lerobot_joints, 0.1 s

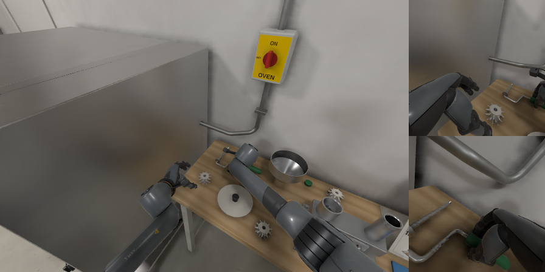R joints 48 6 -47 44 2 -55 77, 734 -53 18, 9 6 -99, 93 -36 6, 32, tips 17 22 124, 26 71 125, 6 70 124, -15 71 121. L joints -12 23 -25 116 -18 -43 92, 543 169 99, 49 -49 -72, -79 -59 -13, 79, tips 17 1 123, 28 -94 125, 6 -95 125, -13 -40 67. Torso joints 705. Base. Camera 133 18 670, 75 16 -64, 21 -98 0
{"right_j1.pos": 48.3, "right_j2.pos": 5.8, "right_j3.pos": -47.3, "right_j4.pos": 43.9, "right_j5.pos": 1.7, "right_j6.pos": -55.2, "right_j7.pos": 77.5, "right_grip.pos": 33, "right_thumb_x.pos": 17.0, "right_thumb_y.pos": 22.3, "right_thumb_z.pos": 123.6, "right_index_x.pos": 25.7, "right_index_y.pos": 71.1, "right_index_z.pos": 125.1, "right_middle_x.pos": 5.6, "right_middle_y.pos": 70.4, "right_middle_z.pos": 124.5, "right_ring_x.pos": -14.7, "right_ring_y.pos": 71.0, "right_ring_z.pos": 121.2, "left_j1.pos": -11.6, "left_j2.pos": 22.9, "left_j3.pos": -25.5, "left_j4.pos": 116.2, "left_j5.pos": -18.3, "left_j6.pos": -43.2, "left_j7.pos": 91.5, "left_grip.pos": 82, "left_thumb_x.pos": 17.0, "left_thumb_y.pos": 1.0, "left_thumb_z.pos": 123.4, "left_index_x.pos": 27.9, "left_index_y.pos": -93.9, "left_index_z.pos": 125.2, "left_middle_x.pos": 5.6, "left_middle_y.pos": -94.7, "left_middle_z.pos": 124.8, "left_ring_x.pos": -13.1, "left_ring_y.pos": -40.3, "left_ring_z.pos": 66.8, "t1.pos": 704.8, "forward.pos": 0.0, "left.pos": 0.0, "turn_left.pos": 0.0}

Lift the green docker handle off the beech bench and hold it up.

{"right_j1.pos": 48.3, "right_j2.pos": 5.9, "right_j3.pos": -47.2, "right_j4.pos": 44.0, "right_j5.pos": 1.7, "right_j6.pos": -55.3, "right_j7.pos": 77.4, "right_grip.pos": 33, "right_thumb_x.pos": 16.9, "right_thumb_y.pos": 23.0, "right_thumb_z.pos": 123.6, "right_index_x.pos": 26.1, "right_index_y.pos": 71.7, "right_index_z.pos": 125.1, "right_middle_x.pos": 5.6, "right_middle_y.pos": 69.8, "right_middle_z.pos": 124.4, "right_ring_x.pos": -15.1, "right_ring_y.pos": 71.1, "right_ring_z.pos": 121.2, "left_j1.pos": -11.6, "left_j2.pos": 22.9, "left_j3.pos": -25.5, "left_j4.pos": 116.2, "left_j5.pos": -18.3, "left_j6.pos": -43.2, "left_j7.pos": 91.5, "left_grip.pos": 82, "left_thumb_x.pos": 17.1, "left_thumb_y.pos": 1.0, "left_thumb_z.pos": 123.4, "left_index_x.pos": 28.0, "left_index_y.pos": -93.9, "left_index_z.pos": 125.2, "left_middle_x.pos": 5.6, "left_middle_y.pos": -94.9, "left_middle_z.pos": 124.8, "left_ring_x.pos": -13.1, "left_ring_y.pos": -40.3, "left_ring_z.pos": 66.5, "t1.pos": 704.9, "forward.pos": 0.0, "left.pos": 0.0, "turn_left.pos": 0.0}
